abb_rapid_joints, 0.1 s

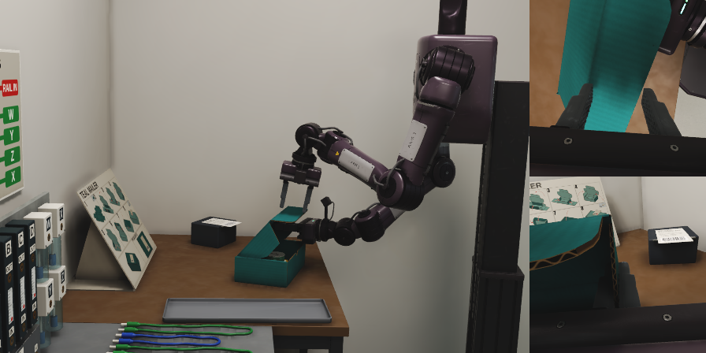R joints -7 1 -37 69 48 21 20, 514 -109 118, 99 -13 -2, -13 -99 -4, 3. L joints 15 4 -46 101 40 -103 -77, 455 9 209, 18 -5 -98, -98 -11 -18, 55. Torso joints 938. Base. Camera 204 1823 589, 18 -97 -16, -98 -19 3
T_ROB_R: MoveAbsJ [-7.2,0.7,-36.8,68.8,48.2,21.0,19.9], vmax, fine, tool0;
T_ROB_R: g_MoveTo 2.5;
T_ROB_L: MoveAbsJ [15.3,4.1,-46.1,101.3,40.3,-102.6,-77.0], vmax, fine, tool0;
T_ROB_L: g_MoveTo 54.5;
Set_torso [938.4];
Set_base [0.0,0.0,0.0];

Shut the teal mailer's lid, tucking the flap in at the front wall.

T_ROB_R: MoveAbsJ [-7.3,0.8,-36.7,68.8,48.1,20.9,20.2], vmax, fine, tool0;
T_ROB_R: g_MoveTo 0.1;
T_ROB_L: MoveAbsJ [20.9,-4.6,-42.4,88.4,34.2,-108.4,-82.9], vmax, fine, tool0;
Set_base [0.1,-0.1,0.0];
